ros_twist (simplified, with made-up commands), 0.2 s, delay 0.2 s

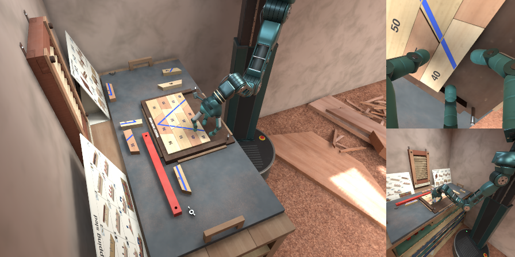R 448 -355 79, 8 -26 -96, -30 91 -27, 63, tips 0 -40 152, 34 20 153, -34 20 152. Base. Camera 1208 -465 872, -69 6 -72, 8 100 1

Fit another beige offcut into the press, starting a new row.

twist: {linear: {x: -0.174, y: -0.109, z: 0.020}, angular: {x: 0.38, y: 0.08, z: -0.78}}
gripper: {position: 0.064}
thumb: {thumb_x: 0.000, thumb_y: 0.000, thumb_z: 0.000}
index: {index_x: 0.000, index_y: 0.000, index_z: 0.000}
middle: {middle_x: 0.000, middle_y: 0.000, middle_z: 0.000}
cmd_vel: {linear: {x: 0.000, y: 0.000}, angular: {z: 0.00}}
